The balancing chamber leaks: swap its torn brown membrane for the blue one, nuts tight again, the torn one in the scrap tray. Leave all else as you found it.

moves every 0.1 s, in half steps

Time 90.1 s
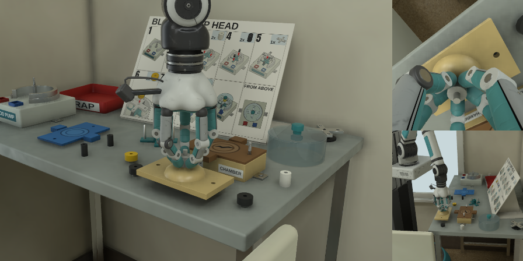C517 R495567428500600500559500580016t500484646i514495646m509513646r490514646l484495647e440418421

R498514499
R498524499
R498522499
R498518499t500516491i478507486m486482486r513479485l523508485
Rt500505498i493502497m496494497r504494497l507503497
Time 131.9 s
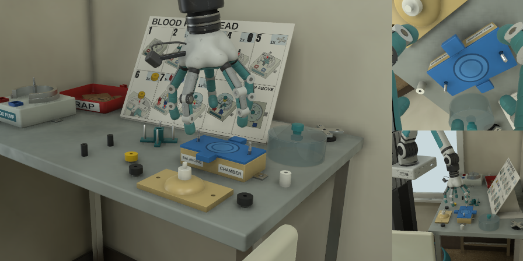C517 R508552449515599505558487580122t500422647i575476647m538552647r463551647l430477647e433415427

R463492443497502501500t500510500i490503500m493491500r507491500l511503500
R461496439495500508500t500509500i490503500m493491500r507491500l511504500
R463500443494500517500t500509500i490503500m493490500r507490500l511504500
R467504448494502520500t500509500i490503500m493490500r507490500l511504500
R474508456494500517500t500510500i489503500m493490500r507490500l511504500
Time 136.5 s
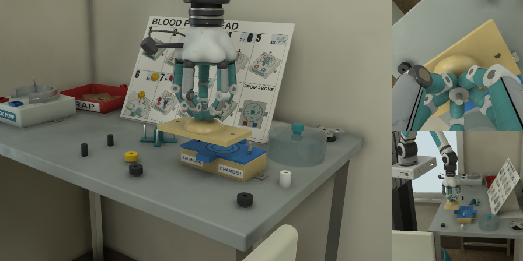C517 R503550441500600500559501581017t500486644i515495643m511515644r489514644l486495643e433415425

R547502578
R541510565503500499500
R528518545
R517522525
R506514509
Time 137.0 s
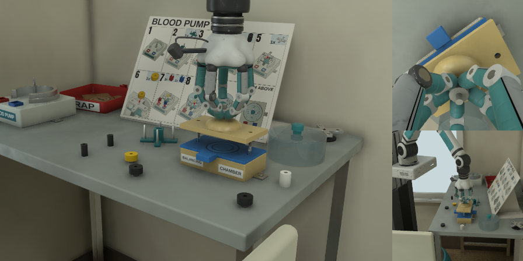C517 R513554457499600500559500581017t500486644i515495643m511515644r489514644l486495643e442422432

R500504500
hold
hold
hold
R498502499501500498500
R498506499502500497500
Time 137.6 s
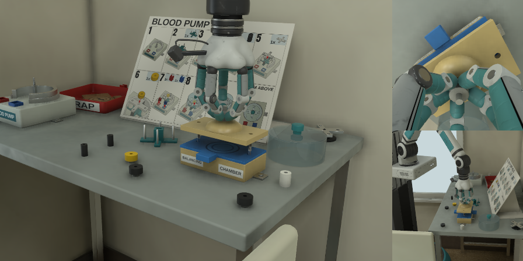C517 R513555457500600501559499581017t500486644i515495643m511515644r489514644l486495643e443422433

R498508499
R498508499
R498510499
R499510497
R499508497
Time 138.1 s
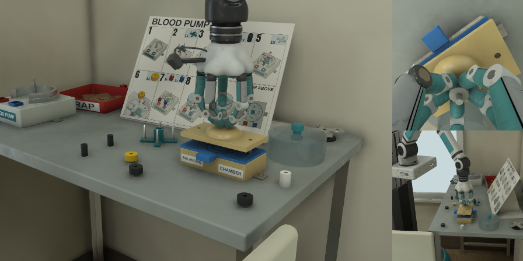C517 R513558457501600501559498581017t500486644i515495643m511515644r489514644l486495643e444424433

R498506499
R498506499
R498508499
R498506499
R498506499
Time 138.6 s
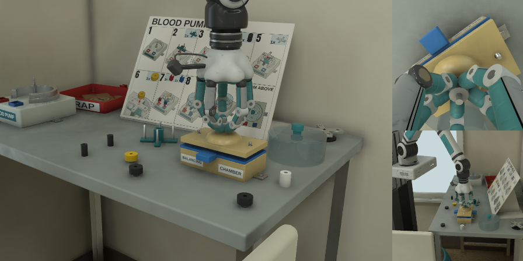C517 R513561457501600501559498581017t500486644i515495643m511515644r489514644l486495643e445425433

R498506499i478506485m483479482r517481483l522507484
R499506497
R499504497
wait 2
R498498499t500510494i486504492m489487490r511488491l514505491
Rt500502499i497501499m498498499r502498499l503501499
Rt500499500i501500500m500501500r500501500l499500500
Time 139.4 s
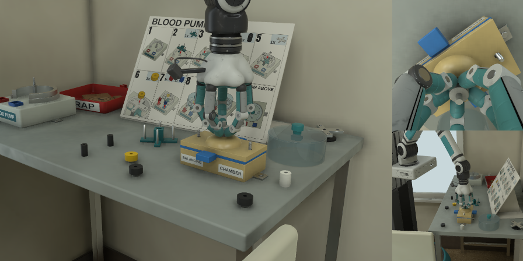C517 R513562457501600501559498581020t500485645i515494644m512515645r488515645l485494644e446426434

hold
Rt500499499i500500499m500500499r500500499l500500499
R498496499500498500500t500501499i499500499m499499499r501499499l501500499
R498478499t500498500i501499500m501501500r499501500l499499500
R498458496t500493500i506498500m503504500r497504500l494498500
R500450486501494498500t500490502i509497502m505506501r496507501l491498502
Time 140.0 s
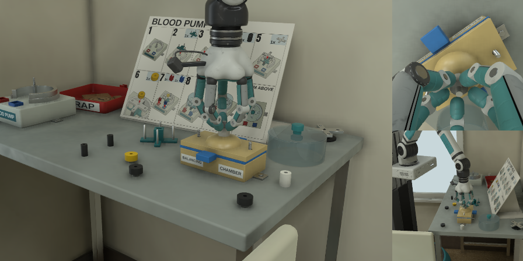C517 R513558457501600501558498581025t500481644i518493643m513517645r487517644l483493644e444423433

R503456473501484496500i507498503m503505502r497505502l493499503
R505470456500460486500m501502502
R507484442500436478500l498500501
R508490433495426475500
R508494433490424475500
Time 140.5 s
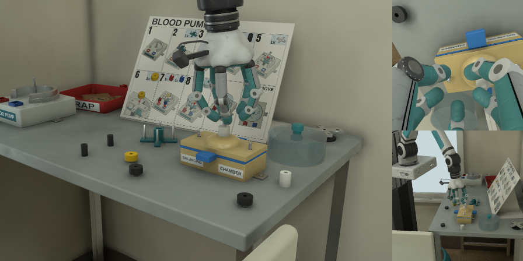C517 R515551444515599504517494598038t500474646i525491646m516522647r484522646l475492646e436417426

R508498433486424477500i501500500
R510500433483422486500
R512502431479420496500
R510510433478422505500
R510518437479424515500
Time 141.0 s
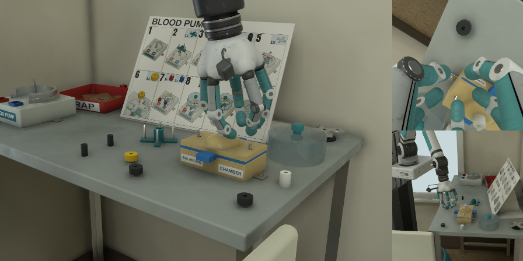C517 R518552426521598503446509584038t500474646i526491646m516522647r484522646l475492646e436416418

R509530446483424522500
R510546456488422526500
R507552467493432522500
R502550482497456512500
R498536492498480503500
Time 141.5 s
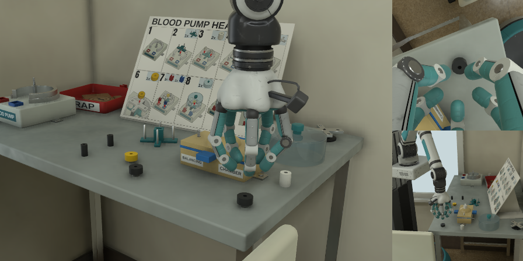C517 R520564416500600501407500536038t500474646i526491646m516522647r484522646l475492646e450427415

R497516498
R497500501500500500500
hold
R500498500
R500506500
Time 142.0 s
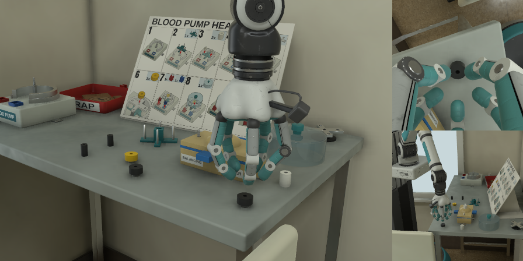C517 R520566415500600500406500533038t500474646i526491646m516522647r484522646l475492646e452428415

R497522501
R497534501
R497542501
R498538499
R497530501
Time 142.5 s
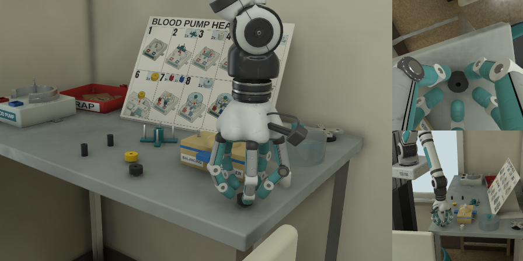C517 R520576416500600500406499533038t500474646i526491646m516522647r484522646l475492646e457433415

R497518501t500502500i497501500m498497500r502498500l502501500
Rt500504500i496502500m497496500r503497500l504501500
R498498499i496502500m497496500r503496500l504501500
Rt500504500i495502500m497496500r503496500l504501500
Rt500504500i495502500m497496500r503496500l504501500
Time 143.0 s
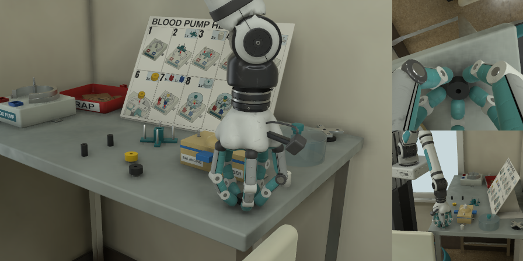C517 R520578416500600500406500533028t500478646i522493647m513517647r487518647l479493646e458434415

Rt500504500i495501500m497496500r503496500l504501500
Rt500504500i495502500m496495500r503496500l505501500
Rt500499500i499500500m500499499r503496500l500500499
Rt500503498i495502497m496494496r503496497l505502497
R498490499t500512493i484505490m489485489r509487490l516505490
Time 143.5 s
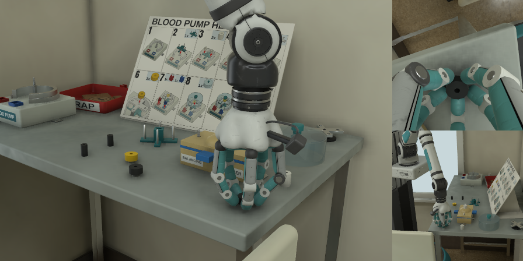C517 R520578416500600500406500533022t500479647i518494647m511515647r490515647l480494647e458434415

R498470499498498499500t500519489i474508482m483478482r514480483l526508483
R499452502498494499500t500521488i472509480m482476480r516478481l528509481
R498442506500490500500
R500438512500486500500i473507481
R501440520500486500500r517479482l527510482
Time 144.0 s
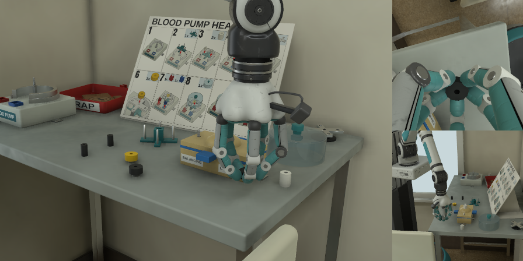C517 R520567416500600500404500528019t500482646i517496646m510514646r490513645l482494646e451428416

R504446531500484500500
R507454548500484500500
R511466564502482501500
R512482584502478501500
R513496594500478500500
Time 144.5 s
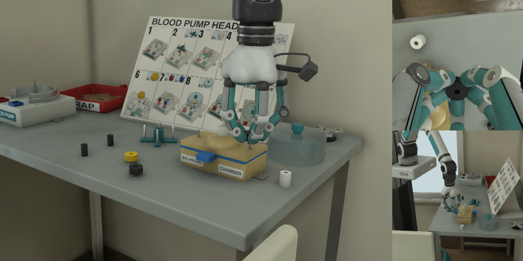C517 R523555432500600500400500510019t500482646i517495646m511514646r490513645l482494646e448425422

R511504589500480500500
R508512568500484500500i472506481
R506520542501490498500
R503520521
R500508507502498501500
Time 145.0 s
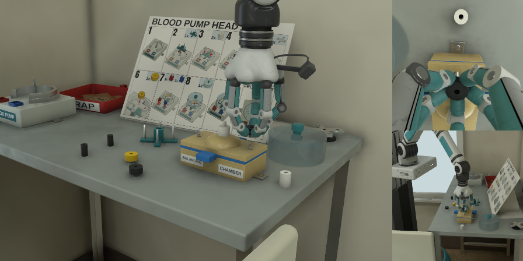C517 R526559448500600499400500497019t500482646i517495646m511513646r490513645l482494646e451429430

hold
R498498499501500498500
hold
Rt500520488i472505481m481478481
R498500496
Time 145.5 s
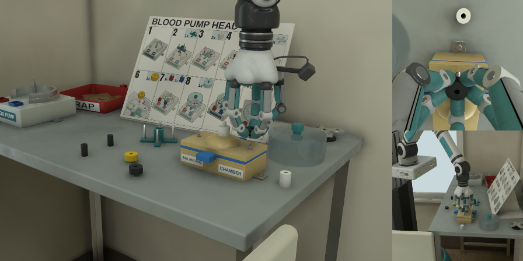C517 R526560449500600500400500497019t500482646i517495646m510514646r490513645l482494646e451429430

R498504496
R497508498
R497510498
R497510498
R498508499
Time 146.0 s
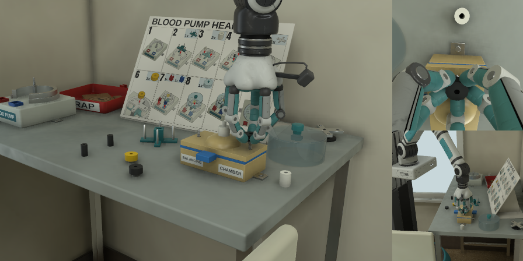C517 R525562448500600500400500497019t500482646i517495646m510514646r490513645l482494646e452430430

R498508499
R498508499
R498508499
R498504499
hold
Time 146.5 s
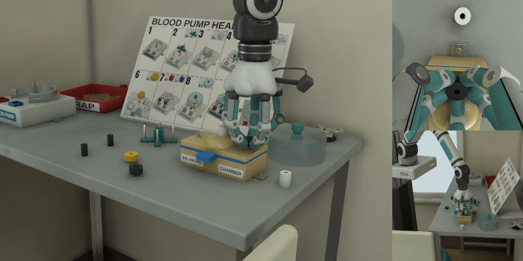C517 R525565448500600500400500497019t500482646i517495646m510514646r490513645l482494646e453431430

hold
R499498497500544500500
R498498499500588500500
R498498499500602500500
R499498497500602500500
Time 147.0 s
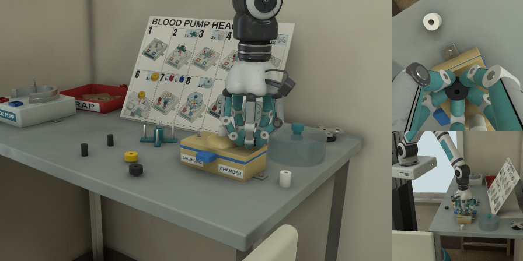C517 R525565449500600500417500555019t500482646i516495646m510514646r490514645l482494646e453432431

R499498497500602500500i472504481m481479481r518479482l528508481
R498498496500604500500
R498498496502604501500
R498498496502602501500
R498498496500602500500
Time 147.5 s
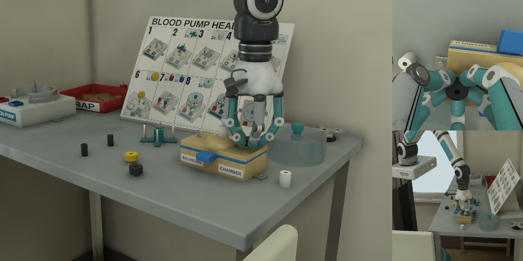C517 R525565449500600500499500600019t500482646i516495646m510514646r490514646l482494646e453432430

R498498496500604500500
R498498496500604500500
R498498496500602500500
R498498496500602500500
R498498496500604500500i472504482r517478481l527510481
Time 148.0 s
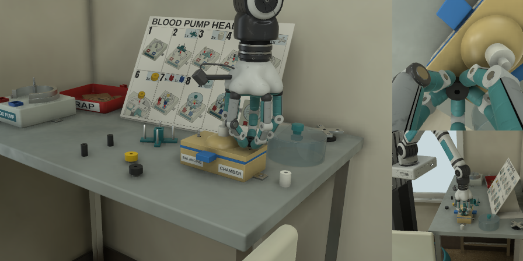C517 R526565449500600500582500557019t500482646i517495646m511514646r490514646l483494646e453432431

R496498495502604501500
R496498495502602501500
R495500497500602500500
R495500497500604500500
R497498498500604500500
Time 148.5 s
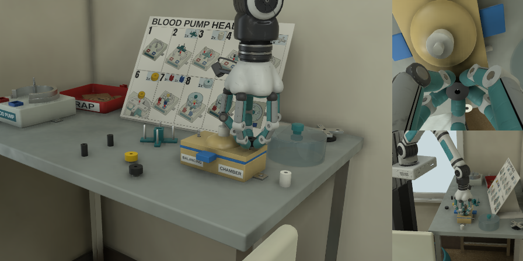C517 R526565449500600500593500463019t500482646i517495646m511514646r491514646l482495646e453432430

R497500498500602500500
R497500498500602500500
R497498498502604501500
R497500498502604501500
R497500498500602500500i471504481m479479481r516478482l527508482
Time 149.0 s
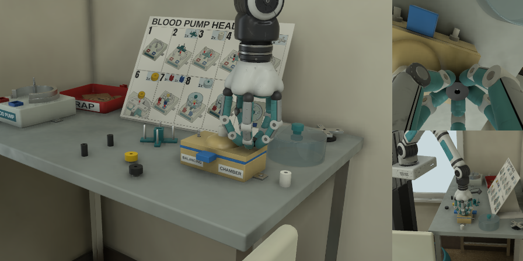C517 R525565448500600500522500402019t500482646i517494646m511514646r491514646l482494646e454432430

R497498498500602500500
R497500498500604500500
R497500498500604500500
R497500498500602500500
R497500498500602500500
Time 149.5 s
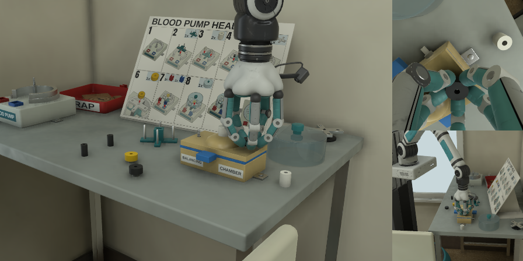C517 R525565448500600500431500427019t500482646i517494646m510514646r490514646l483494646e454432431

R497500498500596500500t500516491i478504487m484483487r512483487l521508487
R498500499500560500500t500505497i492501496m494494496r505494496l508503496
Rt500499500i501500500m501500500r500501500l501500500
Rl500499500
R498500499500500500500m500501500r500501500l500500499
Rt500500499i500499499l500500499
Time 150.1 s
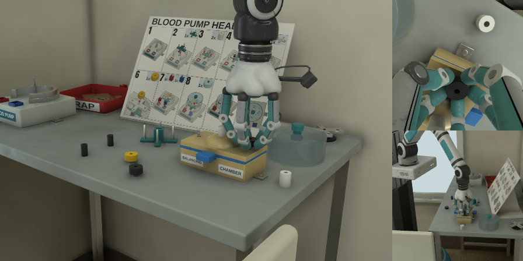C517 R525565448500600500410500457023t500480646i519494646m512515647r489515646l481493646e453432431

Rt500497499i502499499m501503499r499502499l498499499
Rt500496499i503498499m502503499r498503499l497499499
Rt500496500i503498500l497499500
R498496499500496500500t500499501i503499501m502503501r498503501
R500492500500484500500t500500501r498502501l499500501
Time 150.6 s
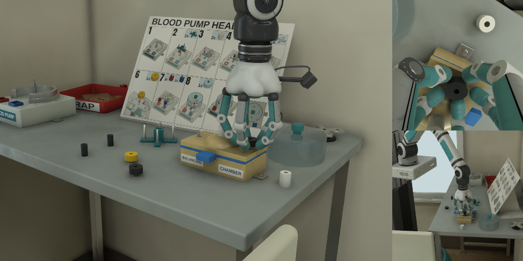C517 R525565448500600500411500454031t500476646i522492646m514519647r487519646l477492646e454432431

R500488500500466500500t500500501i502500501m501502500
R500490500500436500500l499500501
R498496499500410500500
R498500499500398500500
R498498499500396500500
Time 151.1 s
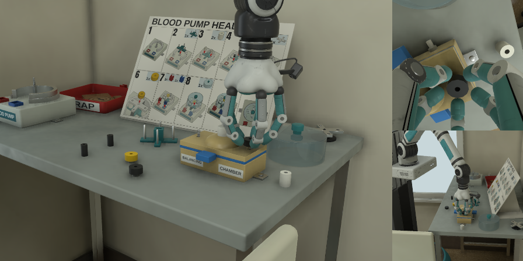C517 R526564449500600500465500406033t500475647i523492647m515520646r486519646l477492647e453431431

R498498499500396500500l500501500
R498498499500394500500l499501500
R498498499500394500500
R498498499500396500500
R498500499500396500500
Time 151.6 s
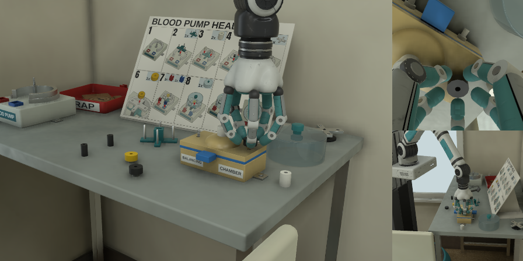C517 R525564449500600500551500414033t500475647i523492647m515520646r486519646l477493647e453431431

R498498499500396500500
R498498499500396500500
R499498497500396500500
R499500497499394502500
R498498499500394500500
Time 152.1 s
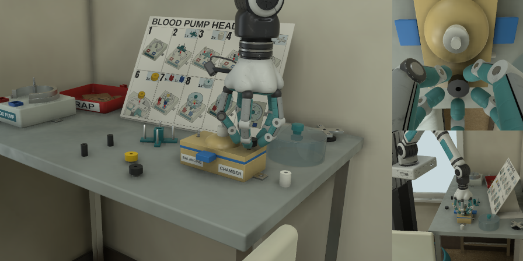C517 R525564448500600500600500507033t500475647i523492647m515520646r486519646l476493647e453431430

R497498501500396500500
R498498499500396500500
R498498499500396500500
R498498499500396500500
R498498499498396499500
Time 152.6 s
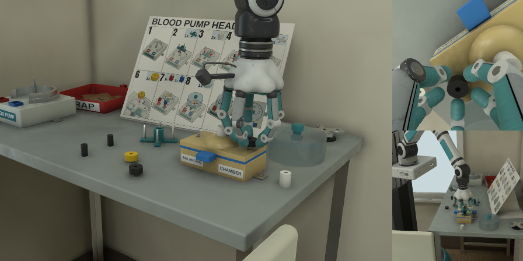C517 R525564448500600500549500587033t500475647i523492647m515520646r486519646l476493647e453431430

R498498499498396499500
R498498499500394500500
R498498499500394500500
R498498499500396500500
R498498499500396500500
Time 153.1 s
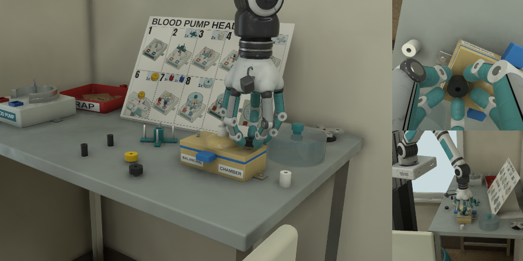C517 R525564448500600500454500589033t500475647i523492647m514520646r486519646l476493647e453431430

R498500499500396500500m501500501r499501501
R498500499500400500500
R498502499500424500500
R498502499500452500500t500502500i498501500m499498500r501499500l502500500
R498502499501476498500t500505500i495502500m497496500r503496500l505501500
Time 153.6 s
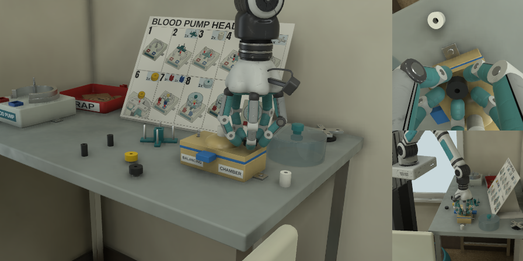C517 R525564449500600500408500538032t500476647i523493647m514520647r486520647l477493647e453432431

Rt500505500m497495500r503495500
R498498499500500500500t500505500i495501500m497495500r503495500l505502500
Rt500505500i495501500m496495500r504495500l505502500
Rt500500499i495501500m499499500r504495500l500500499
Rt500505498i494502497m495494496r504494497l507502497
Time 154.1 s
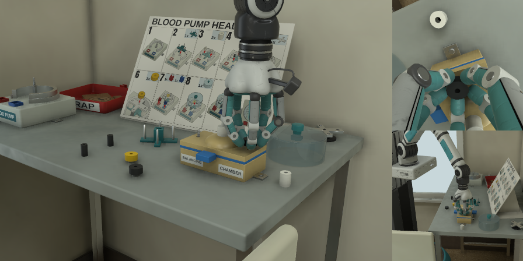C517 R525564449500600500407500537023t500480647i518494648m512516648r489515648l481493647e453432430

R498500499500508500500t500513493i483505490m488485489r511485489l518506490
R498500499500544500500t500521488i474509481m483477481r516478480l527509482
R498498499500582500500t500521486i472509479m482476479r518476478l528510479
R498498499500598500500t500521487r517476479l527510480
R498496499500602500500t500520488l527510481
